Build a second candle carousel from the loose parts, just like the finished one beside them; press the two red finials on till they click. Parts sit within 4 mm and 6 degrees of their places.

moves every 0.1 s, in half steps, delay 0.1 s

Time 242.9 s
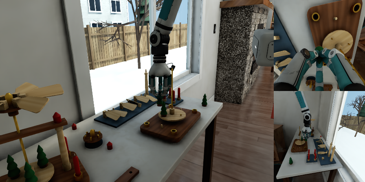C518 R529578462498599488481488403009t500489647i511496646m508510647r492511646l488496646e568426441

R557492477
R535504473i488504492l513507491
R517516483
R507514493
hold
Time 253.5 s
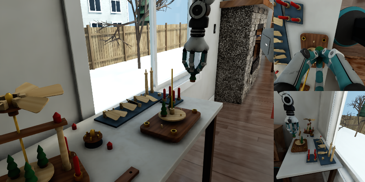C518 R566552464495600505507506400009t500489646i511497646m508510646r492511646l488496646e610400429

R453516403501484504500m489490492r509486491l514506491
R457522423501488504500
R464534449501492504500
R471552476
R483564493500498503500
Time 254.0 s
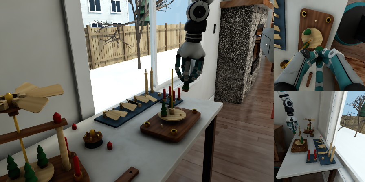C518 R551555438490599508522510403009t500489646i511497646m508511646r492511647l488496646e602402421

R491568501500498503500
R498566504
R500552503
R501538502i488503493m489490491r510486490l514507490
R503528500
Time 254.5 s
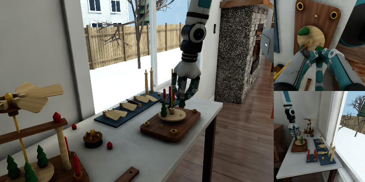C518 R548573437489599508523510403009t500489646i511497646m508511646r492511647l488496646e584413425

R503524500
R501520502
R503510500
hold
R503498500
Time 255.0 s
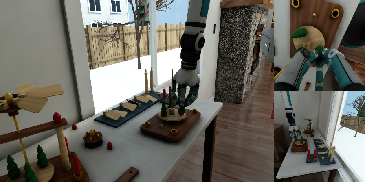C518 R548579437490599507523509403009t500489646i511497646m508511646r492511647l488496646e579418427

hold
hold
hold
hold
R503498505
R505500507
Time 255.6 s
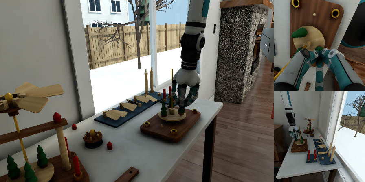C518 R548579437489599507523510403009t500489646i511497646m508511646r492511647l488496646e579418427

R503506505
R502512503
R501514502
R503514500
R504508499t500509495i489503493m488490491r510485489l514508490
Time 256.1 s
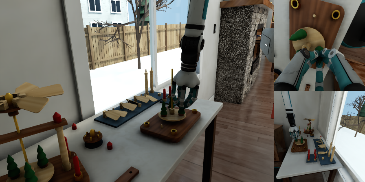C518 R548582438490599507523510403009t500489646i511497646m508511646r492511647l488496646e577420428

hold
hold
hold
hold
Rt500507496i491502495m490491493r509487491l512507492
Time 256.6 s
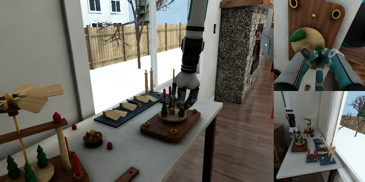C518 R548583438490599508523510403009t500489646i511497646m508511646r492511647l488496646e576421428

Rt500503498i496501498m496496497r504494497l505503497
Rt500499500i501500500m500501500r499500500l499500500
hold
Rm500501500r500501500
Rt500499499i501500499r500501499l500500499
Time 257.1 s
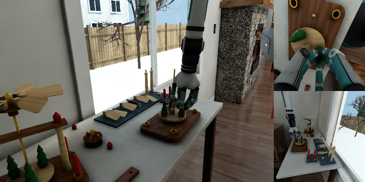C518 R548583438490599508523510403013t500487646i512496646m509512647r490512647l486496647e576421428

Rt500498499i502499499m501502499r499502499l498500499
Rt500493500i507498500m504505499r497505499l494498500
Rt500491501i508497501m506508500r495506500l491497500
Rm504505501r497504500l493497501
Rl497499501
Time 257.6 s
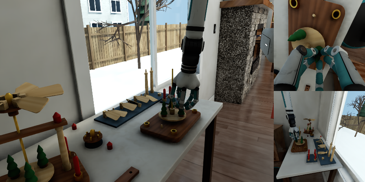C518 R548583438490599508523510403026t500480646i519494646m513517646r487517646l480494646e576421428

hold
hold
R503492500
R504484499
R506480498
R506480498
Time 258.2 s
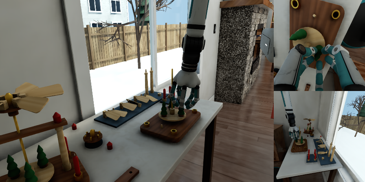C518 R548581438489599508523510403029t500478647i521493647m514519647r487518646l478493647e577420428

R504478499
R504478499
R507478500500500497500e515484494
R511480502502500496500e526488491
R529472506505498494500
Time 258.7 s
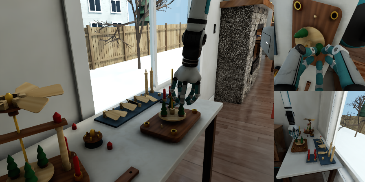C518 R549577438489599508523511403029t500478647i521493647m514519647r487518646l478493647e580416427

R546464516509498489500
R552480534510502483500
R539492558508506484500
R521498581504510488500
R499502602500512493500
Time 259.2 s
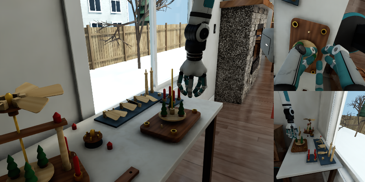C518 R559571448501599516523515404029t500478647i521493647m514519647r487518646l478493647e587412428

R482506616495512496500
R478510621490510497500
R480512620487510502500
R481516619485510506500
R484522619486510508500
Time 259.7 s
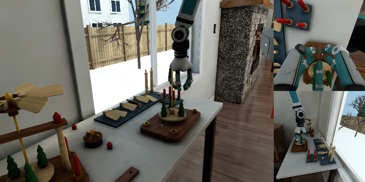C518 R554574480504600506512506401029t500478647i521493647m514519647r487518646l478493647e587419447

R485530616490510507500
R487528595496510505500
R495514548
R500502510
hold
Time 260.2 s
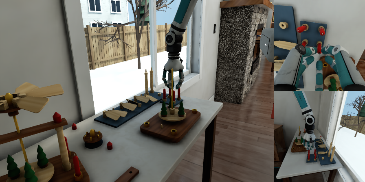C518 R550580502500600499504499400029t500478647i521493647m514519647r487518646l478493647e588431464

hold
hold
R502522499
R500546497
R499552498
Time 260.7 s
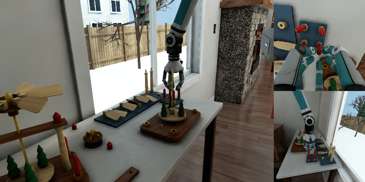C518 R551584502500600500504500400029t500478647i521493647m514519647r487518646l478493647e587432464

R500542497
R502522499
hold
R502498499
hold
Rt500502500i499500500m499498500r501499500l502501500
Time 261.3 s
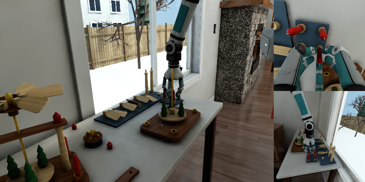C518 R550592502500600500504500400029t500478647i521493647m514519647r487518646l478493647e584439467

Rt500505500i495501500m497496500r503497500l505502500
Rt500505500m497496500l506502500
R502498499500502500500t500505500i495502500m496495500r503496500l506501500
Rt500505500i495502500m496495500r502496501l506502500
Rt500505500i495502500m496495499r502496500l506502499
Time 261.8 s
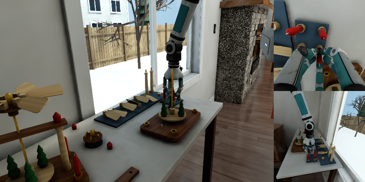C518 R550592502500600500503500400019t500483647i516495647m510514647r490515647l484495647e584439467

Rt500505500i495502500m496495499r503496500l506502499
Rt500505500i494502500r504495500l506502500
Rt500500499i499500499m500499499l501500499
Rt500504498i494502497m497495497r503496497l506501497
Rt500508495i489504492m493490493r506492493l511503492
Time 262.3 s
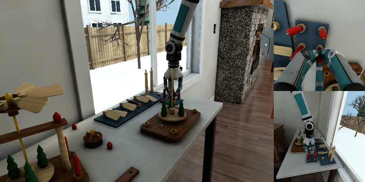C518 R550591502500600500503500400011t500487647i513496648m508511647r492511648l487496648e584439467

Rt500512494i483506490m490486491r508488490l516506490
R503494500t500512493i483505489m490486490r509487490l516506489
R502478499i484505490l516505490
R502462496
R502466486
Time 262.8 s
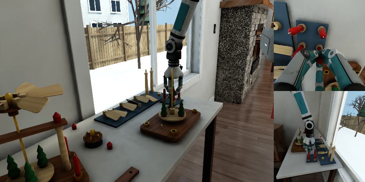C518 R550589502500600500503500400009t500489647i512496647m507510647r493510646l489497647e584438467

R503478473
R506484449
R509484423
R512482400
R516480388
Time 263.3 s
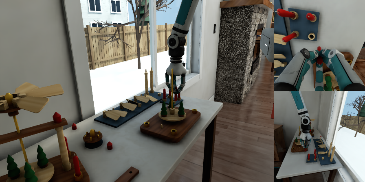C518 R551583488500600500503500400009t500489647i512496647m507510647r493510646l489497647e585430460

R518476384
R521474384
R522472386
R519472386
R509476385
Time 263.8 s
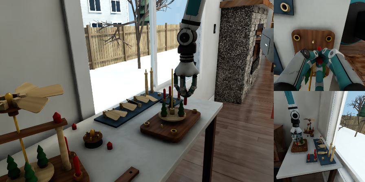C518 R557576456500600500503500400009t500489647i512496647m507510647r493510646l489497647e585418442

R495484386
R469494392
R445506399
R426514410
R420518422
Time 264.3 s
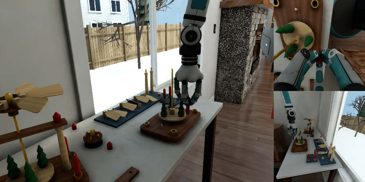C518 R549575426500600501503501400008t500489647i512496647m507510647r493510646l489497647e582415423

R429518442
R449518463
R471522479
R486526490
R496518498
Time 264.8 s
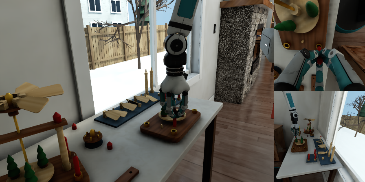C518 R535581414501600500503500400008t500489647i512496647m507510647r493510646l489497647e572422413

hold
R503498500
hold
hold
R501508502
R501520502
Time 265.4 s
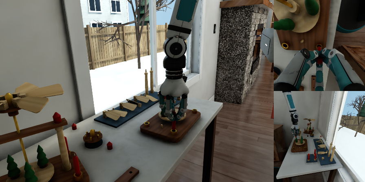C518 R534583414500600500503500400008t500489647i512496647m507510647r493510646l489497647e571424413

R501524502
R503522500
R503512500
hold
hold
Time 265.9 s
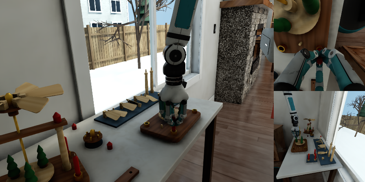C518 R534588414500600500503500400008t500489647i512496647m507510647r493510646l489497647e567429413

R503500500
hold
R504500502
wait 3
Rt500505497i492503496m495493496r504493496l508502496
Rt500499500i499500500m500499500r500499500l501500500
Ri501500500m500501500r500501500l499500500
Rm500501500r500501500
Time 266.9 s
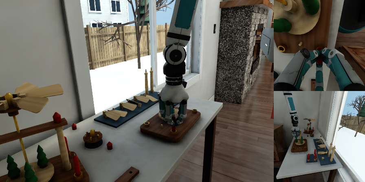C518 R534588414500600500503500400011t500487647i513496647m508511647r492511647l488496647e567429413

Rt500500499i501500499m501501499r500501499l499500499
Rt500499499r499501499
Rt500495499i505498499m503504499r497504499l495498499
Rt500490500i509497500m505507500r494507500l491497500
Ri508497500m504506500r495506500l492497500
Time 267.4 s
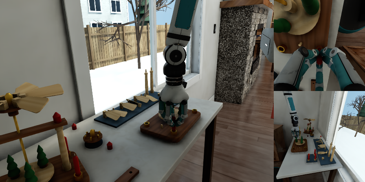C518 R534588414500600500503500400017t500484646i515495646m510514646r490514646l485495646e567429413

Rt500495501i505499501r497503501
Rm501501500l498499500
hold
R503484500
R503460500
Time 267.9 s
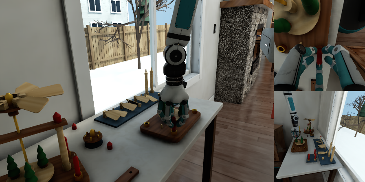C518 R534588414500600500503500400029t500477647i522493647m513518646r486518647l478493646e567429413

R505452504
R512462506
R522474514
R532478521
R553476536
